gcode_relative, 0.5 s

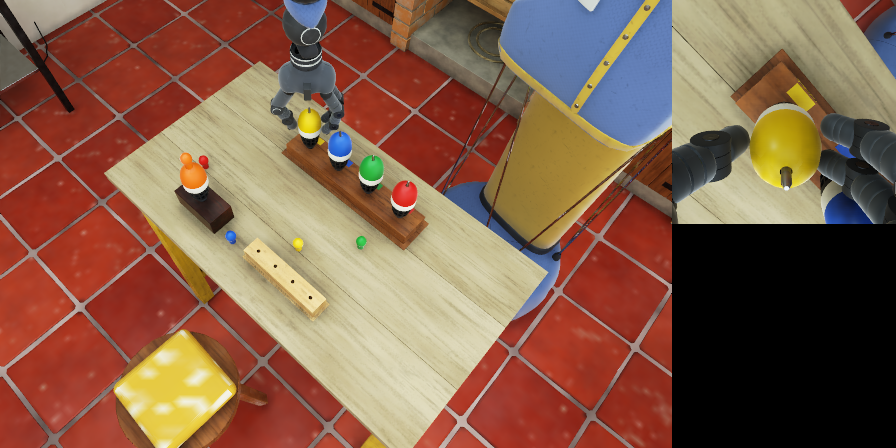R 583 -304 125, 0 0 -100, -83 56 0, 52, tips 0 -38 177, 15 37 178, -15 36 178. Base. Camera 981 293 992, -30 -36 -88, -80 60 2

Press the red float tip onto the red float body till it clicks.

G91 G1 X25.4 Y-15.2 Z77.9 A0.0 B0.0 C0.0 S29.0
M100 (thumb) 0.0 13.0 0.0
M100 (index) 0.0 -11.4 0.1
M100 (middle) 0.0 -12.2 0.1
